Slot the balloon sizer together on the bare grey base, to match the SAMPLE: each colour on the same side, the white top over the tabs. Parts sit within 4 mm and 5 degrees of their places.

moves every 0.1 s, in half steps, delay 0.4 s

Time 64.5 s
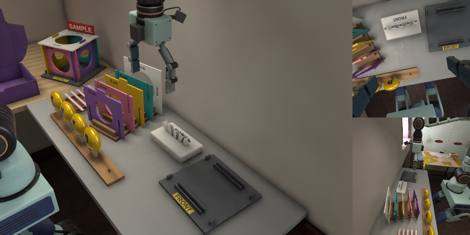C535 R486606438499600499567500426138e414520392

hold
B500498500
B500492500
B500484500
B500477500
B500472500
B500469500
B500468500
B500470500
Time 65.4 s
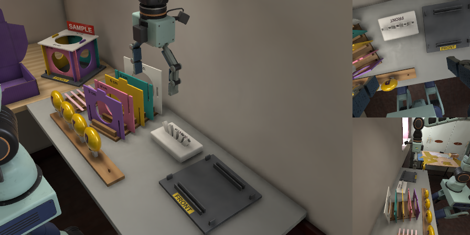C535 R490606433500600499567500426138e418520388

B500474500
B500481500
B500489500
hold
hold
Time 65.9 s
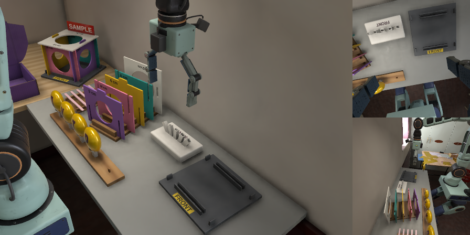C535 R501606421499600499567500426138e429520376

hold
hold
hold
R493502513500506500460
R487504528500512500460
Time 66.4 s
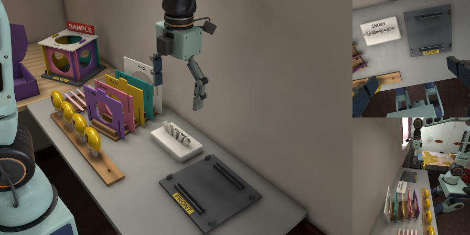C535 R502606419499600499567500426138e431520374

R478508549500520500460
R472510564500528500460
R468512573500532500460
R465514579502534500460
R464514581502536500460
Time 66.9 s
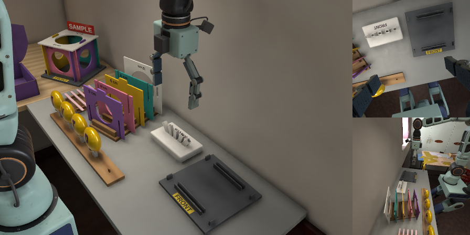C535 R500607425500600499560500420120e431520375

R464514581502538500460
R465514579502538500465
R465512579502536500500
R465512577502536500500
R465514577502538500500
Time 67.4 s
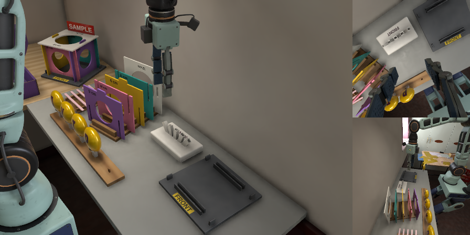C535 R491610446500600499532499405048e435522381

R465512575502538500500
R465512577502536502500
R465514577500536502500
R465514577500538500500
R465514577502538498500
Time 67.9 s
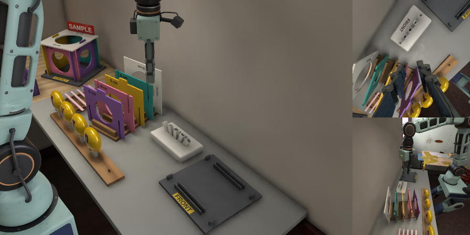C535 R481614467500600500497500400028e440526392

R465512579502536500500
R465512579502536500500
R467514575502534500500
R469512565502530500500
R475510554502524500500
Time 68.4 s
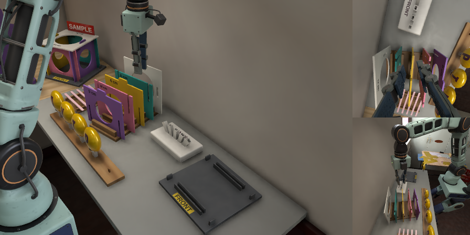C535 R472617488500600499463499407028e442533408

R482506539502518500500
R489504524500510500500
R496502511500504500500
hold
hold
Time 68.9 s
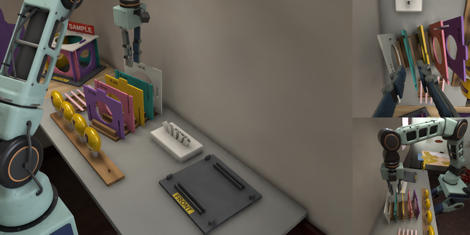C535 R464620504500600500441500419028e441541421

hold
R500516498
R501532496
R503552496
R501564496e511508506
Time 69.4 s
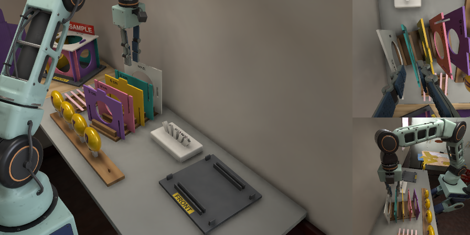C535 R464620506500600500440500420028e441542422

R501564496498502500500e511510508
R500556498e506510509
R500542500
R500530500
R500514500
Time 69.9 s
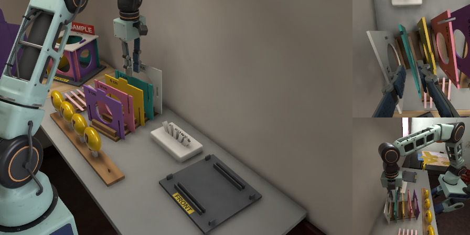C535 R464634505500600499439499421028e443543423

hold
hold
R500500500500500500472
hold
hold
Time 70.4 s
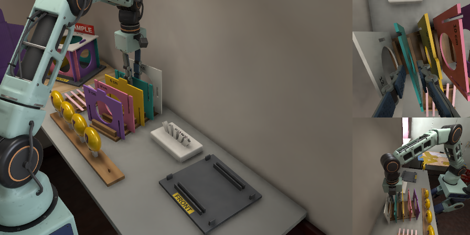C535 R464641505500600499439499421028e444545425

hold
hold
hold
hold
hold
R500482500
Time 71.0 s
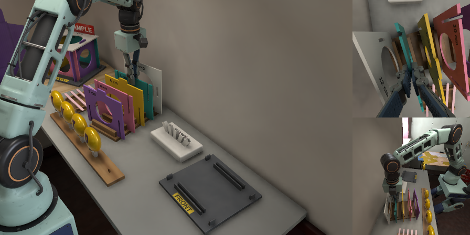C535 R464641505500600499439499421004e444545425

R500460500
R500432500
R500410500
R500394498
R503390496
R515390487
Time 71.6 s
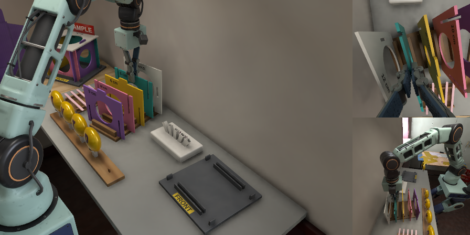C535 R464635505500600499439499421004e443543423

R528402471500502500500
R546422450500504500500
R562446432500506500500
R574472422500508500500
R577490419500508500500
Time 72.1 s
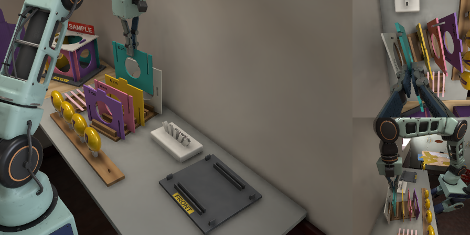C535 R466607503500600499439499421004e441539419

R577498417498508500500
R577500415498508500500
R577500417500508500500
R577500417500508498500
R579500415498508498500
